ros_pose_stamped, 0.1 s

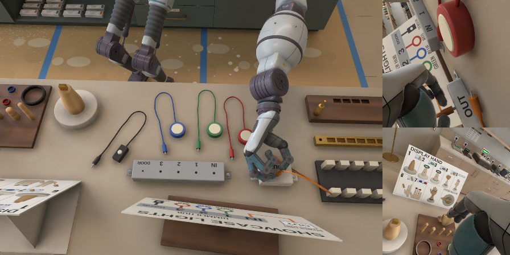R 597 72 322, 0 0 -100, 100 0 0, 119, tips 21 -14 152, 30 130 154, 6 130 155. L 627 854 53, 50 82 -28, -84 53 6, 7, tips 21 -39 133, 27 -77 136, 8 -56 81. Camera 975 750 820, -44 -20 -88, -42 91 0
right_pose: {position: {x: 0.5966, y: 0.0722, z: 0.3223}, orientation: {x: -0.707, y: -0.707, z: 0.000, w: 0.000}}
right_gripper: {position: 0.1190}
right_thumb: {thumb_x: 0.0213, thumb_y: -0.0135, thumb_z: 0.1519}
right_index: {index_x: 0.0300, index_y: 0.1295, index_z: 0.1536}
right_middle: {middle_x: 0.0057, middle_y: 0.1302, middle_z: 0.1545}
left_pose: {position: {x: 0.6274, y: 0.8540, z: 0.0535}, orientation: {x: -0.369, y: 0.710, z: 0.312, w: 0.513}}
left_gripper: {position: 0.0074}
left_thumb: {thumb_x: 0.0208, thumb_y: -0.0386, thumb_z: 0.1335}
left_index: {index_x: 0.0271, index_y: -0.0773, index_z: 0.1358}
left_middle: {middle_x: 0.0085, middle_y: -0.0556, middle_z: 0.0810}

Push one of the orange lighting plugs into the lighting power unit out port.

right_pose: {position: {x: 0.5964, y: 0.0721, z: 0.3220}, orientation: {x: -0.707, y: -0.707, z: 0.000, w: 0.000}}
left_pose: {position: {x: 0.6273, y: 0.8539, z: 0.0582}, orientation: {x: -0.368, y: 0.710, z: 0.313, w: 0.513}}
left_gripper: {position: 0.0140}
left_thumb: {thumb_x: 0.0234, thumb_y: -0.0340, thumb_z: 0.1333}
left_index: {index_x: 0.0266, index_y: -0.0820, index_z: 0.1349}
left_middle: {middle_x: 0.0085, middle_y: -0.0540, middle_z: 0.0897}
